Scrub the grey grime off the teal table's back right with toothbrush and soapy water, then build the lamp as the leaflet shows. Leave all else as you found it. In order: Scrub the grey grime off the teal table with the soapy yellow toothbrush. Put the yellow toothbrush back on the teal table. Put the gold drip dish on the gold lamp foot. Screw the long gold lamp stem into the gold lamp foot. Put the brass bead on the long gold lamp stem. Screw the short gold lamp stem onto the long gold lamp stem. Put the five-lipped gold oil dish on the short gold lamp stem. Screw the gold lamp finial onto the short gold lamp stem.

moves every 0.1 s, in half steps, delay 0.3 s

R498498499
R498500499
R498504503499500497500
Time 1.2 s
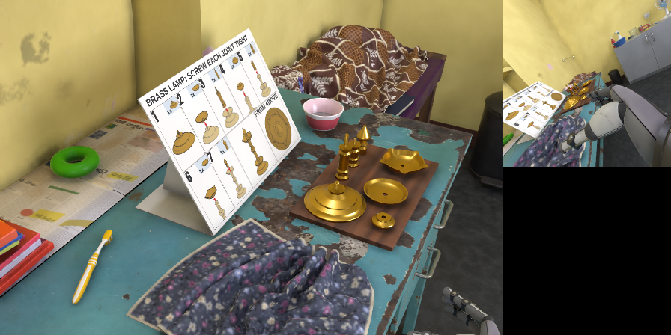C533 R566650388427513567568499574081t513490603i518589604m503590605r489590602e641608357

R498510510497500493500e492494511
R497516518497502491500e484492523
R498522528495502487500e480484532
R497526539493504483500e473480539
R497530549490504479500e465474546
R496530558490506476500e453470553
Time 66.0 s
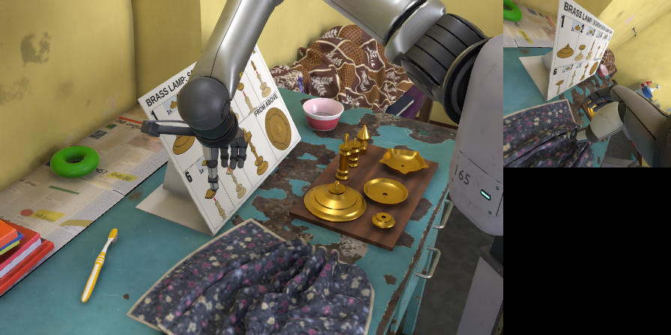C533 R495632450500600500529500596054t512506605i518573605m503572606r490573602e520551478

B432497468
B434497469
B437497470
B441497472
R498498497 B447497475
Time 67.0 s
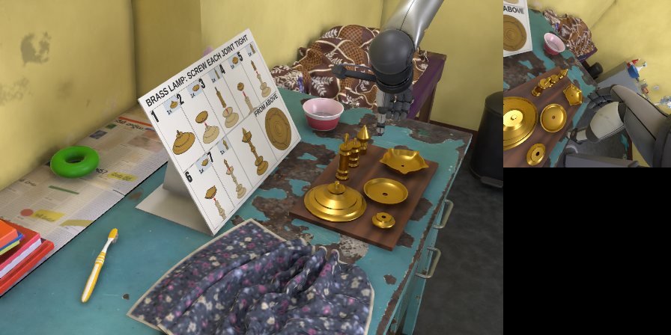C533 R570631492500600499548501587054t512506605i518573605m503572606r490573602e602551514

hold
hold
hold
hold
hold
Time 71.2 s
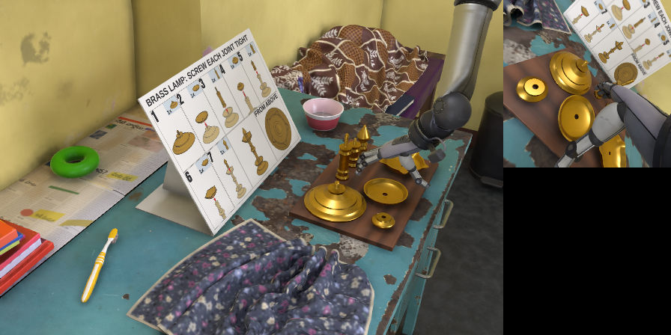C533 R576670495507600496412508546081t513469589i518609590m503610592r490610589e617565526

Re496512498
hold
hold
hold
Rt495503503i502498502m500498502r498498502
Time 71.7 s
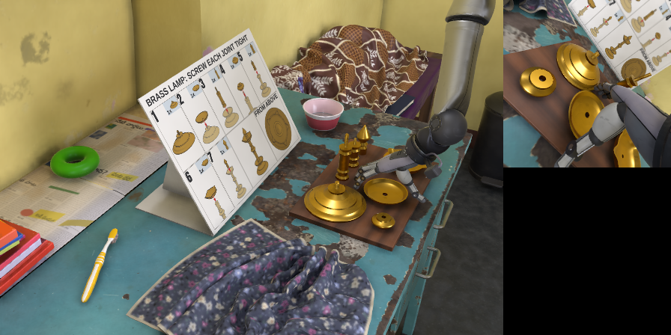C533 R576678495507600496412508546081t513470590i518609591m503610592r490610589e613571524

Rt496507506i501498502
Rt497511508i501495504m500494503r498495503
Rt497507505i501495503m499494502r498494503
Rt497512507i503496503m497498503r497494503
Rt498514506i501498502m498498502r497494503
Rt497515506i499498502m499498503r497494503
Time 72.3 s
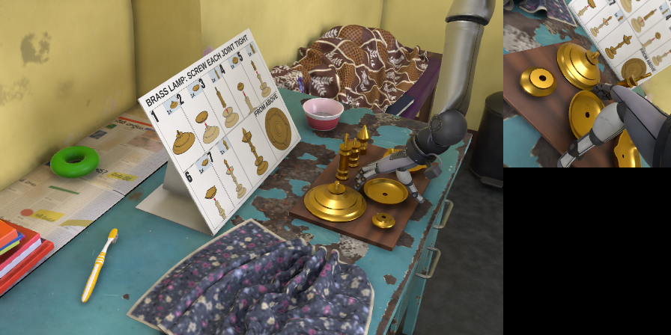C533 R576678495507600496412508546081t509476595i519607593m503607594r488607591e613571524

Rt495515504m500498503r497494502
Rt497514503i500494503m500498502r499494502
Rt497514502m500497502r500495502
Rt499515502m500496502r500496502
Rt498516501i500498501r500495502
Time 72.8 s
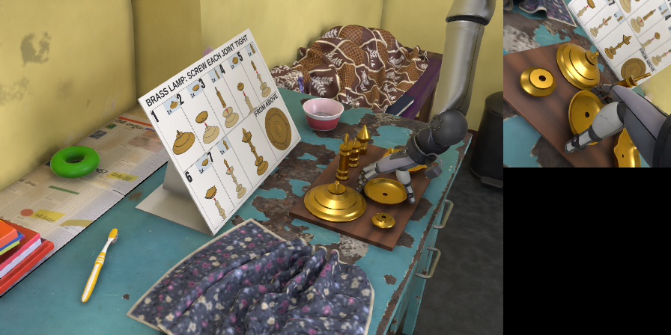C533 R576678495506600496412507547081t505495604i519603596m501602598r484598595e613571524

Rt497516501m500497502
R500496500m500496502
R500478500r501495502
R496456498t499515501
R481432492e522456506
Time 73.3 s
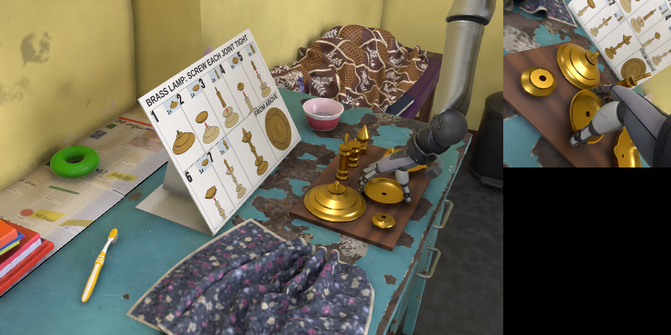C533 R576678495507600496412508547081t502502605i518600598m501601600r482598595e613571524

R459418486e506442491
R429418479e484440472
R405430474e459444453
R392454469e443462441
R393476468e435482437
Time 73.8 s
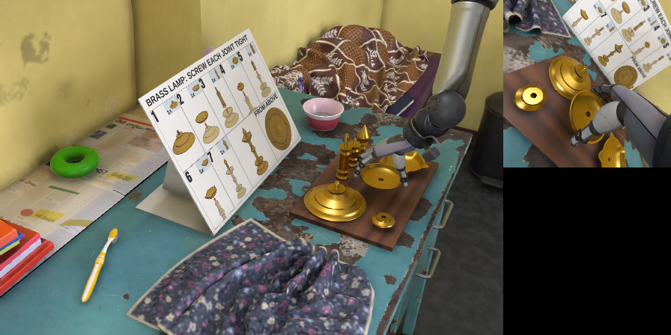C533 R572666494506600496412508547081t502503605i519600598m501601600r482598595e616564525

R417498473e445498447
R446510481e459510463
R474510489e478512481
R491504494501500502500
hold
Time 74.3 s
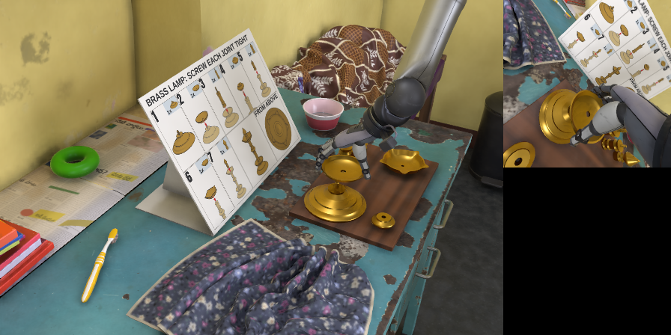C533 R550660488507600496412508546081t502503605i519600598m501601600r482598595e605556513

hold
hold
hold
hold
hold
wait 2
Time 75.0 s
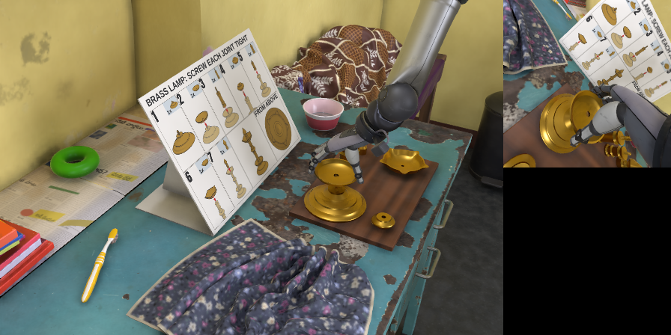C533 R548661488507600497412507547081t502503605i519600598m501601600r482598595e602558511

R502496499
R503496500
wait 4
R502502499
R503506498
R505510496
R505508496
R503506498
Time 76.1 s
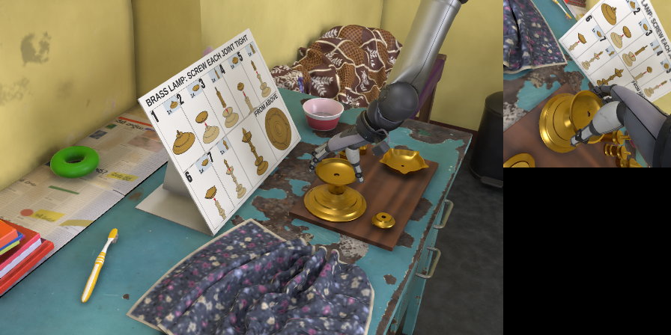C533 R548661488507600497412507547081t502503605i519600598m501601600r482598595e603558511

R502504499
R502504499
hold
R502502499
hold
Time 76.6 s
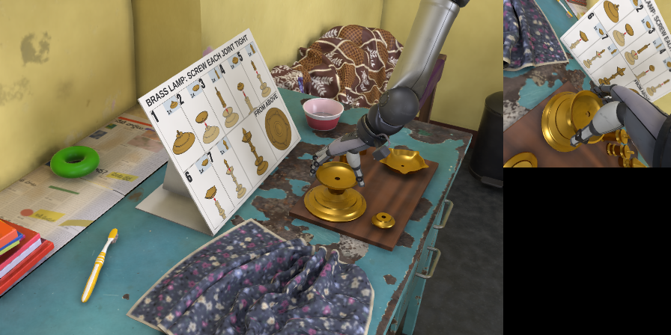C533 R549663488507600497412507547081t502503605i519600598m501601600r482598595e602559511

R502502499
hold
R500504497
R502498499
hold
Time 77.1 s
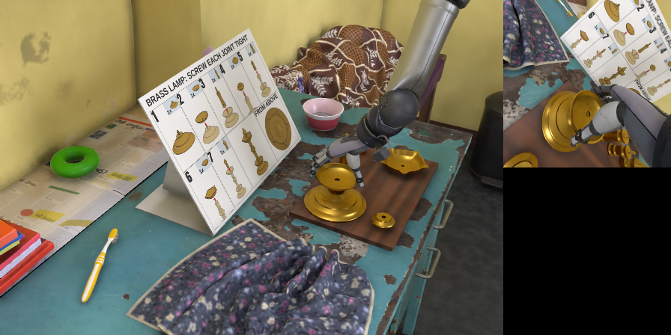C533 R549664488507600497412507547081t502503605i519600598m501601600r482599595e601560510

hold
hold
hold
hold
R499496498
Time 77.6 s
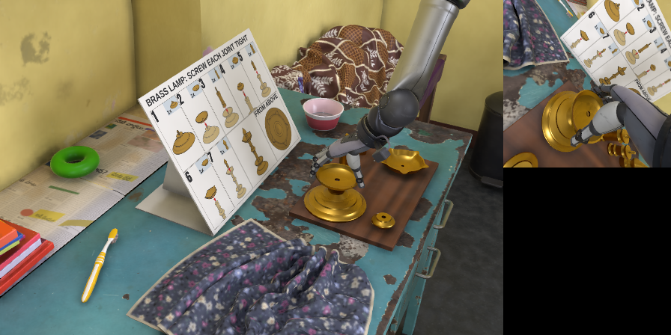C533 R549664488507600497412507547081t501503605i519600598m501601600r482599595e602560510

R499494496
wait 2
R500500497
hold
R502502499
hold
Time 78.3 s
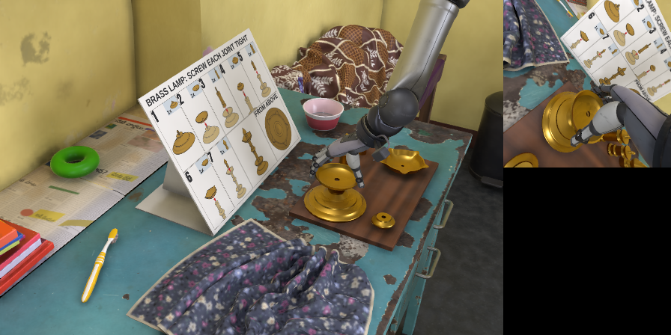C533 R549664487507600497412508547081t501503605i519600598m501601600r482599595e601559510

R502502499
hold
R502504499
R502506499
R502508499
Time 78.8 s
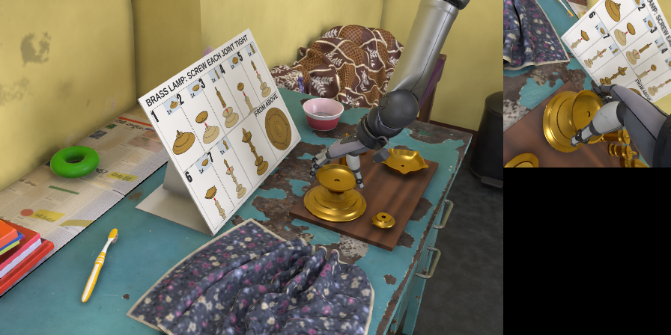C533 R549665488507600497412508547081t501503605i519600598m501601600r482599595e601560510

R500508497
R500508497
R500508497
R502506499
hold
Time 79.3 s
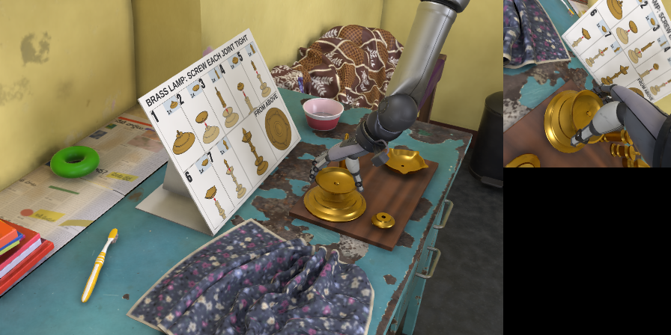C533 R549666488507600497412508547081t501503605i519600598m501601600r482599595e600561510

hold
hold
R502498499t499511501m500497501r501496502
Rt500504500i500499500m500499500r500499501
Rt500499500i500501500m500501500r500501499
R502494499t500498499i500503498m500502498r500502498
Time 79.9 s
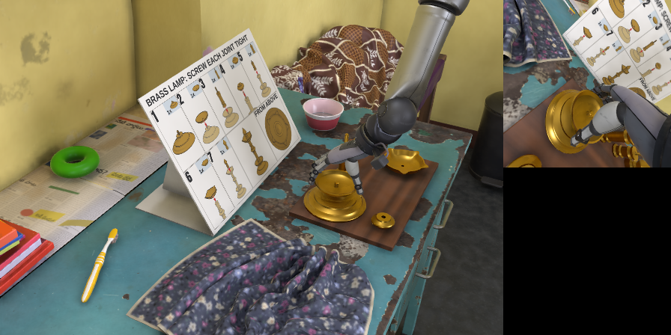C533 R549668488507600497412507547081t501503605i519600598m501601600r482599595e600562509

R502476499t500497499i500504497m500503497r500503497
R502456506500498500500t499496499i500505496m500504496r500505497
R506434525501494502500t503484495i500507494m501509491r503508496
R511420552504490505500t505475489i499506495m502508492r505507496
R519420578503486508500t506476488m502505495r506506497e589454561
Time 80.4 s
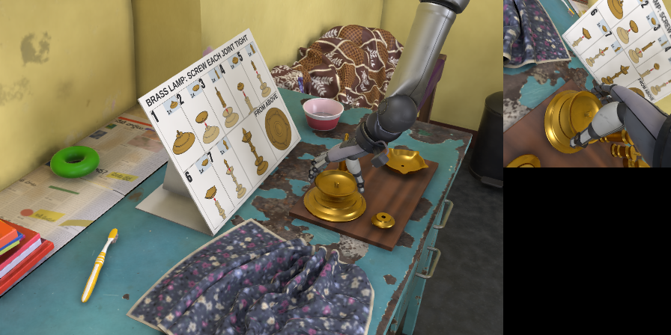C533 R549666488507600497412507547081t502501604i519603595m501603598r482602593e600561510

R522430596503482508500t507483490m502500500r505503498e600464563
R523454598502482506500t506492494e590478553
R520476590504484505500t505496497i500499501e572488539
R516492571502488503500r501499501
R511498552502492503500
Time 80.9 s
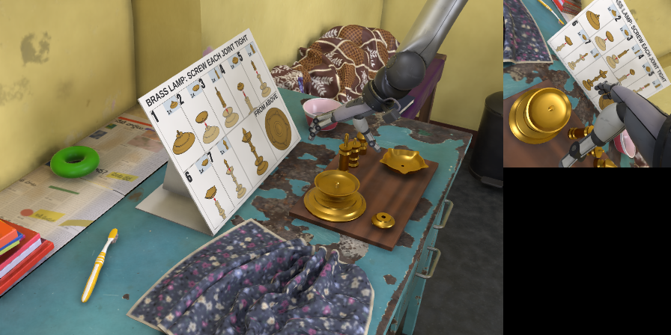C533 R552650503502600499408503538081t509473592i518609590m503611591r488610588e615551519

R507498530
hold
hold
hold
hold
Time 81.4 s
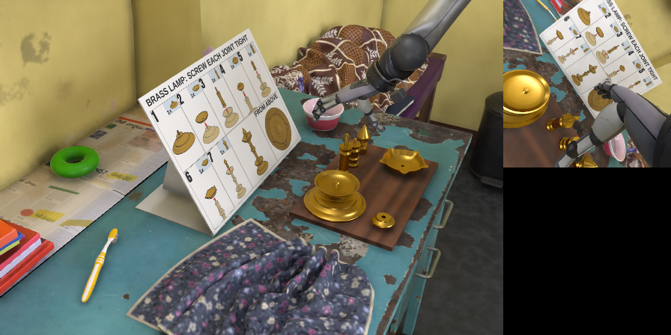C533 R554648516500600500405500531081t513470590i518608591m503610592r490610589e626550525

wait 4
R500520497t500506506i500493506m500491507r500491507
R499540498t500511509i500489509m500488509r500488509
R499558498t500511508i500488509m500487509r500488509
R500560500i500487508m500487507r500487508
R502552499t500504502i500486507m500487505r500487505
R502538499t500504502i500486505m500488504r500486503
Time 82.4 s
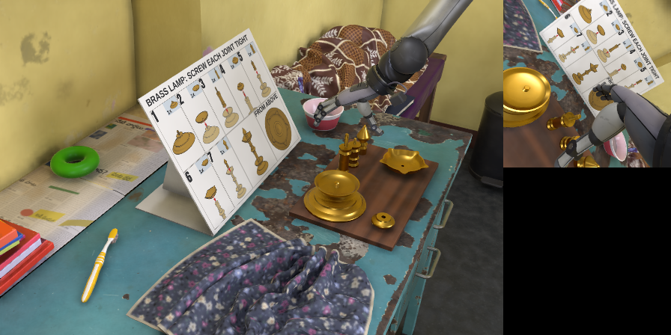C533 R554651516500600500405500531081t513475595i518603596m503603597r490603594e625553526

R502522499t500505503i500487503m500490502r500488501
Rt500507504i500490501m500488501r500488500
Rt500508504i500489500m500488500r500488500
Rt500513503i500490500m500489500r500488500
Rt500511502i500490500m500489500r500495500
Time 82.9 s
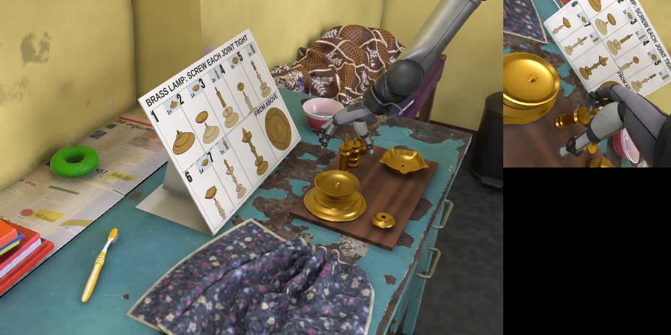C533 R554662516500600500405500531081t513485601i518583606m503585605r490583602e624563528

Rt500512501i500497500m500495500r500495500
Rt500510500i500497500m500495500r500497500
Rt500509499i500497499
Rt500508499r500498500
Rt500499500m500498500
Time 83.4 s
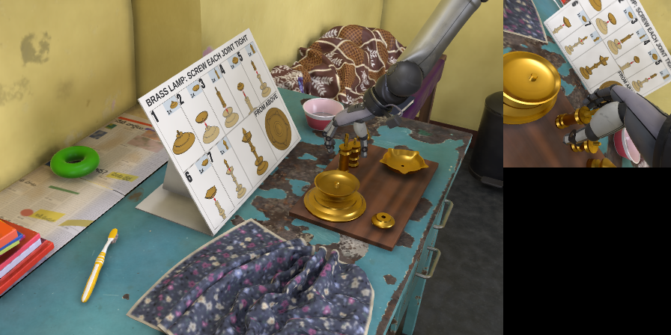C533 R554662516500600500405500531056t513500605i518569606m504569606r490570602e624563529

Rt500505500i500494500m500494499r500497500
Rt500505500i500495500r500495500
Rt500504500m500495500r500495500
Rt500505500i500496500m500496500r500495500
Rt500505500i500496500m500496500r500495500
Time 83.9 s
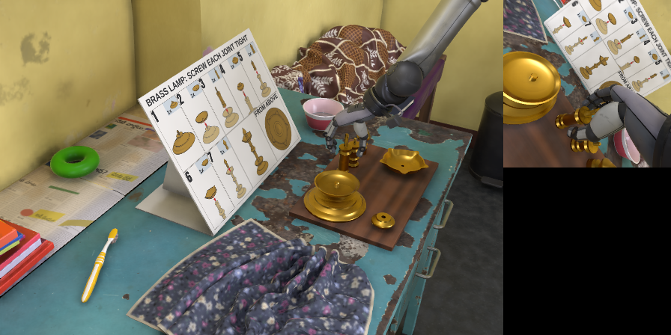C533 R554662516500600500405500531041t513509605i518563605m504563605r490566602e624563529

Ri500496500m500495500r500495500
Rt500505500i500496500m500495500r500495500
Rt500505500i500496500m500495500r500495500
Rt500505500i500496500m500501500r500495500
Rt500502500i500499500m500499500r500495500
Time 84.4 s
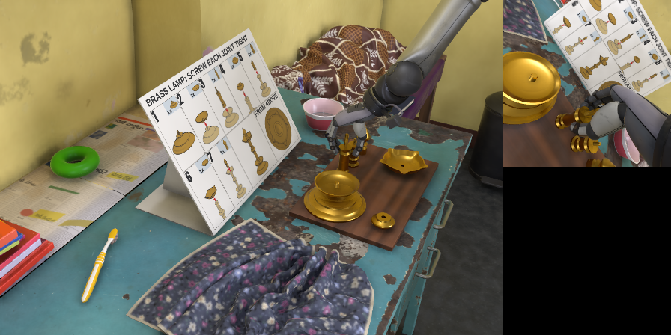C533 R554662516500600500405500531028t513517605i518557605m504557605r490558602e624563529

Rt500509498i500496499m500497499
Rt501515496i500492498m500494498
Rt501514496
Rt501514496i499491497m500493498r500498500
hold
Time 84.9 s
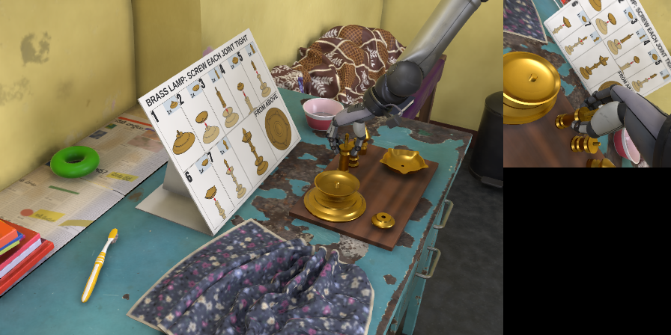C533 R554662516500600500405500531023t513520605i518556605m503555606r490551602e624563529

hold
hold
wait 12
R500488497e507496502
R500474497
R500460497
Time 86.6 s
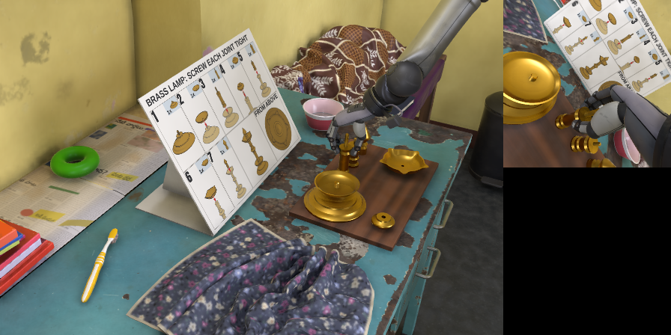C533 R554662516500600500405500531021t513521604i517555605m503555605r490549602e624563529

R500454497t500516496i500490497m501493497
R502462499t500518495i500489497m501492497
R502476499t500520494i500488497
hold
Rt501520494
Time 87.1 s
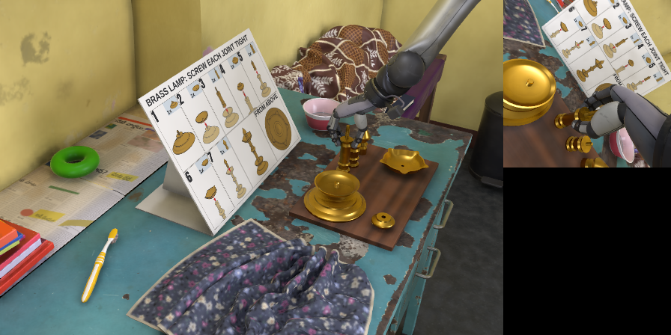C533 R554656516500600500405500531021t513521604i518555605m503555606r490549602e625559528

Ri499489496
R500496497
hold
hold
R499496496
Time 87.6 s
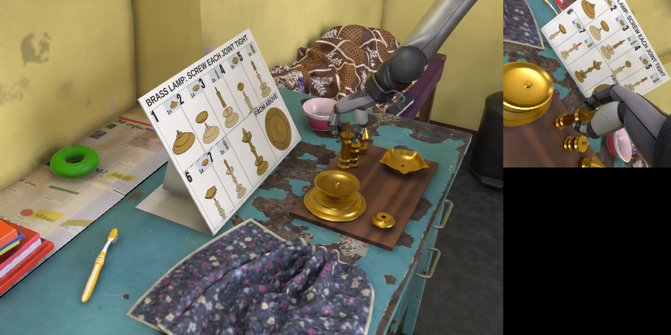C533 R554655516500600500405500531021t512521604i518554605m504555606r490549602e625557527

hold
hold
Rt503520494m500491496
hold
hold
R497482480
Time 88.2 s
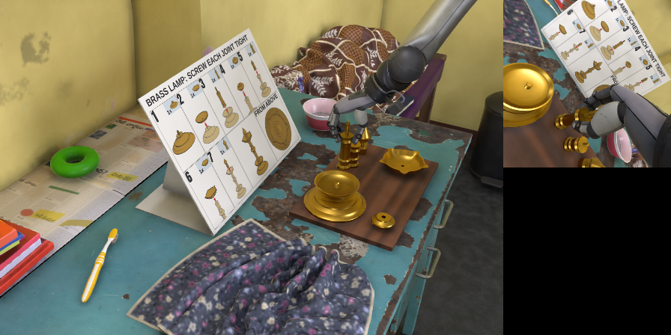C533 R554655516500600500405500531021t512521604i518554605m504555606r490549602e625557527

R490466460
R481446434503500500500e478462474
R476438415
R473450405
R473472405
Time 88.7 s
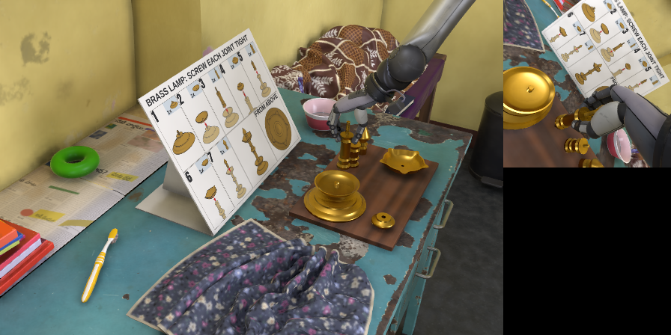C533 R553653513500600500405500531021t513521604i518554605m503554605r490549602e624555526

R479498423
R487510447
R494510472501500502500
hold
hold
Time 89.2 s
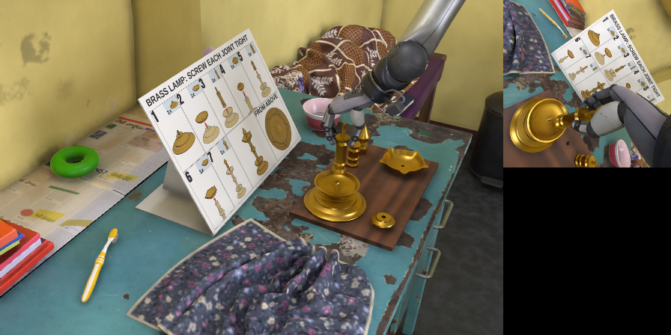C533 R548645495500600501405500531021t513521604i518554605m503554605r490549602e615548518

hold
hold
hold
hold
hold
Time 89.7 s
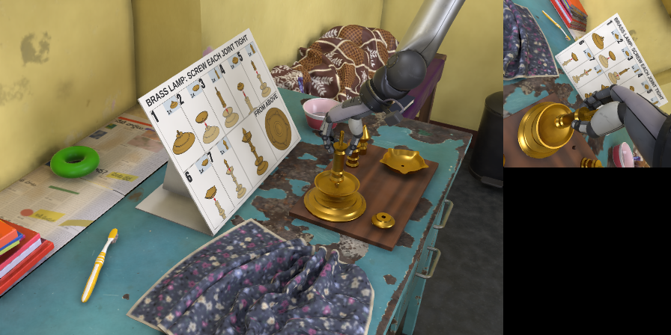C533 R547646491499600502405499531021t513521604i518554605m503554605r490549602e612550516

hold
hold
hold
R503496500t500520494m501492497
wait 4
R502498499
R503502498
R503504498
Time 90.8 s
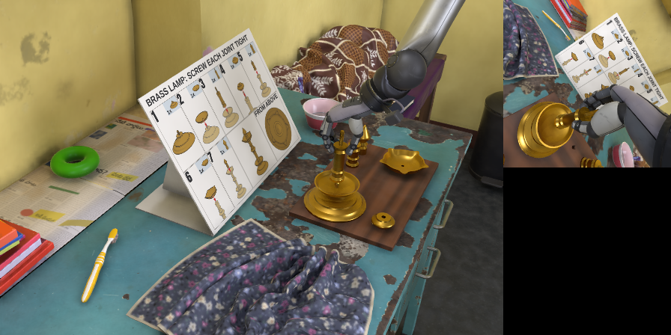C533 R547646492499600502405499531021t513521604i518554605m504554605r490549602e612550516

R503504498
R502502499
hold
R502500499
R503500498
R503502498
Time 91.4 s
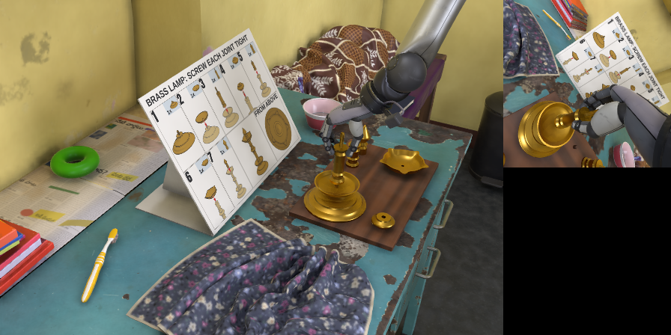C533 R547648492499600502405499531021t513521604i518554605m504554605r490549602e612550516

hold
R502502499
R500502497
R500504497
R500504497
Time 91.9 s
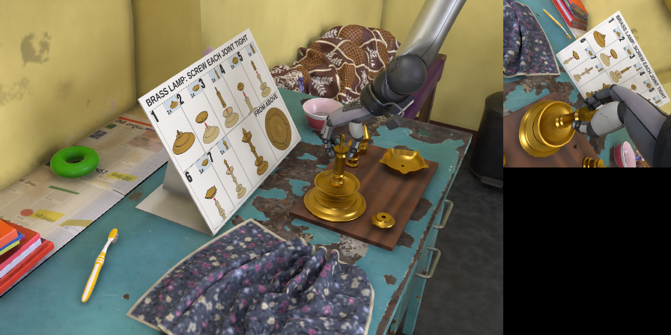C533 R547649492499600502405499531021t513521604i518554605m504554605r490549602e611551516

R502502499t502520494i499488496
hold
hold
R500498500500548500500
R500498500500598500500e449512456
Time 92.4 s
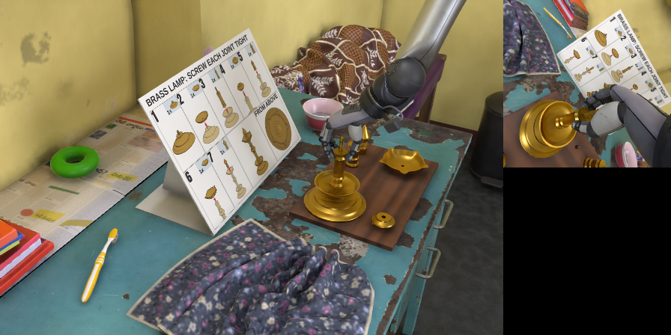C533 R547650492499600502405499531021t513521604i518554605m504554605r490549602e611552516

R498498501503632500500
R501498502503640500500
R501498502502642499500
R501498502500644500500
R503498500500644500500
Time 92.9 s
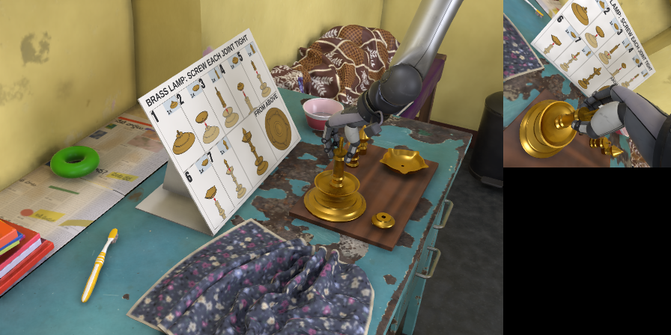C533 R547650492500600502428499570021t513520605i518554605m504554605r490549602e604553510

R503498500500644500500
R504498499500644500500
R504498499500644500500
R504498499500644500500
R504498499500644500500
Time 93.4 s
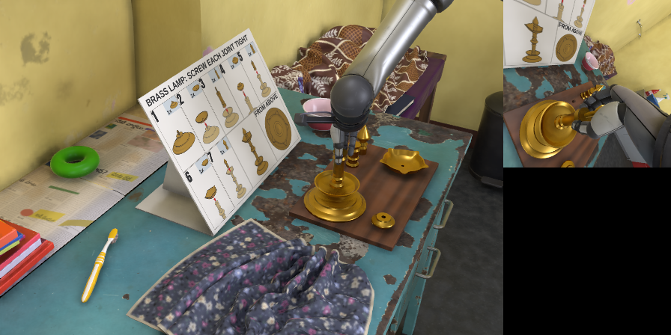C533 R547650493502600500528499596021t512520605i518553605m504554605r490549602e592561497

R506498498500644500500
R505498496500642500500
R503498498500642500500t504520494i499489496
R503500498500642500500
R503500498500644500500e556508591
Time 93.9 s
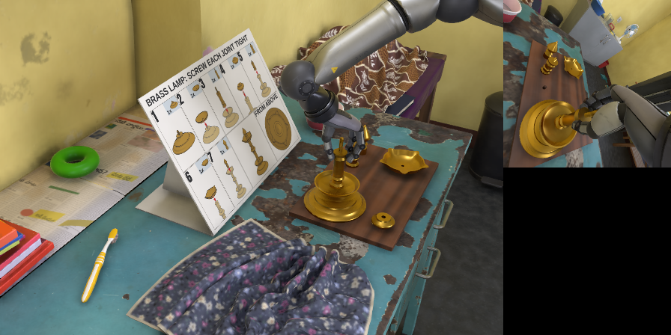C533 R548650493501600498598499519021t512520604i518554605m504554605r490549602e589573495

R503498498500644500500
R502498499500644500500e591494607
R502498499498642501500
R502498499498642501500
R500498497500640503500
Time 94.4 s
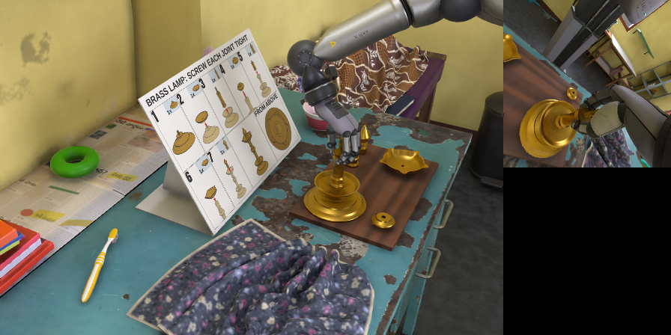C533 R548650492499600499562500422021t514521604i518554605m504554605r490549602e598576510

R500498497500628503500
R500498497500612503500t501518495i499487496
R500498497498596504500e540468517
R502498496498564504500
hold
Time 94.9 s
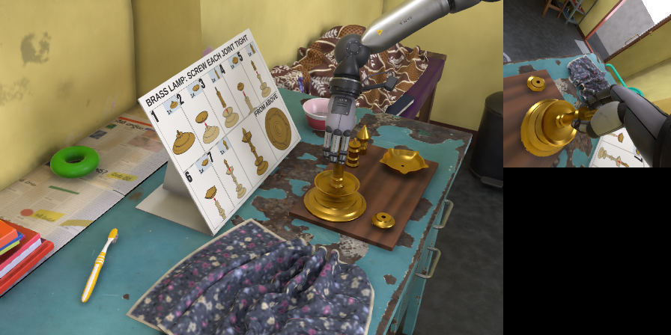C533 R548650492499600501462501408021t514522604i518555605m504555605r490549602e619573528

hold
R502498499
hold
hold
R502500499500498500500t500510498i500494498m500495498
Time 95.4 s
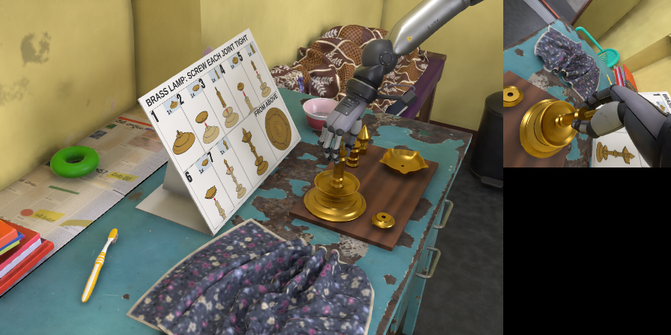C533 R548651492498600501425499433021t514521605i517555605m504555605r490549602e624568530

R502500499500492500500t499500500i500499500m500499500
R503500500502464499500t500499500i500502500m500502500r500502500
R503500500502432499500t500498500i500503500m500503500r500503500
R503500500500404500500t500496500i500503500m500504500r500505500
R502498499497382500500t500497500i500502500
R502498499497368500500
